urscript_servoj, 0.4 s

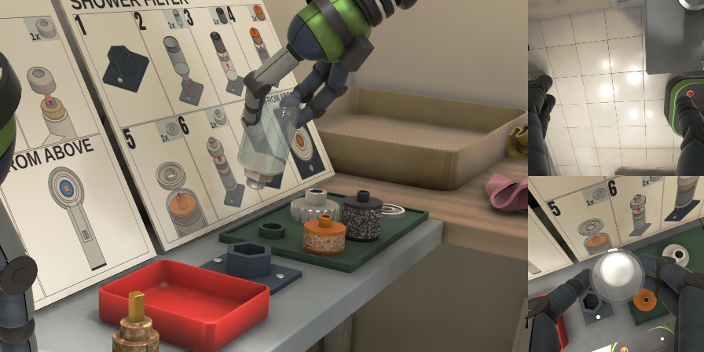R joints -31 2 92 12 -42 115, 565 22 1017, 59 -14 -80, -22 -97 0, 44, tips 0 -30 145, 12 30 147, -12 31 147. L joints 52 22 68 23 -115 32, 426 581 987, 14 10 -99, -15 -98 -12, 126, tips 0 75 145, 12 -74 147, -12 -74 147. Torso joints 845. Base. Camera 105 791 1179, 50 -83 -25, -84 -53 5
servoj([-0.5451, 0.0301, 1.5985, 0.2065, -0.7319, 2.0110]) # right
rq_move(166) # right
set_thumb([0.000, -0.030, 0.145]) # right
set_index([0.012, 0.030, 0.147]) # right
set_middle([-0.012, 0.031, 0.147]) # right
servoj([0.8995, 0.3878, 1.1848, 0.4027, -2.0135, 0.5608]) # left
rq_move(0) # left
set_thumb([0.000, 0.075, 0.145]) # left
set_index([0.012, -0.074, 0.147]) # left
set_middle([-0.012, -0.074, 0.147]) # left
set_torso([0.845])
set_base([0.000, 0.000, 0.0000])

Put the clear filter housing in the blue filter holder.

servoj([-0.6158, 0.1293, 1.5310, 0.1979, -0.8684, 2.1616]) # right
rq_move(196) # right
set_thumb([0.000, -0.010, 0.139]) # right
set_index([0.012, 0.014, 0.143]) # right
set_middle([-0.012, 0.013, 0.142]) # right
